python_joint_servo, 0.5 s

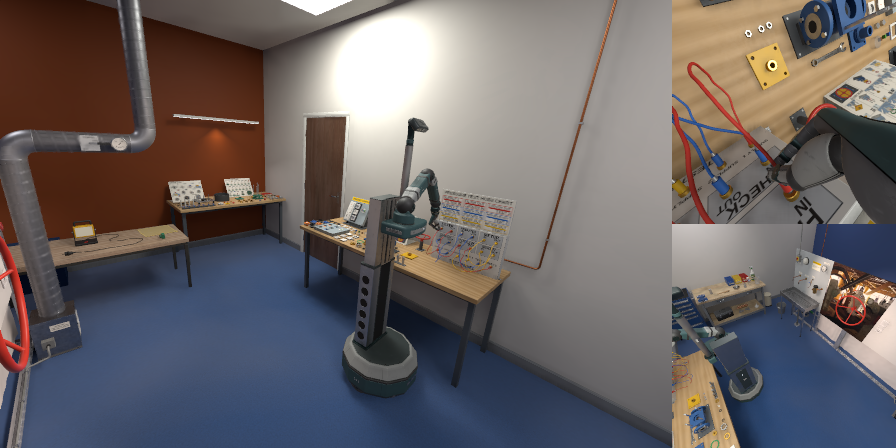R joints -94 52 84 23 -96, 48 629 1057, 57 38 -73, -80 6 -60, 0, tips 15 38 125, 16 55 126, 7 44 65. Torso joints 855. Base. Camera 903 -1590 1711, -64 71 -28, 73 68 5
arm.servo_j([-1.645, 0.916, 1.474, 0.409, -1.684])
arm.gripper.move(0.000)
arm.move_thumb(0.015, 0.038, 0.125)
arm.move_index(0.016, 0.055, 0.126)
arm.move_middle(0.007, 0.044, 0.065)
torso.move(0.855)
base.move(0.000, 0.000, 0.000)

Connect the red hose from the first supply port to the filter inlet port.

arm.servo_j([-1.640, 0.948, 1.391, 0.457, -1.690])
arm.move_thumb(0.017, 0.054, 0.120)
arm.move_index(0.019, 0.037, 0.120)
arm.move_middle(0.007, 0.045, 0.063)
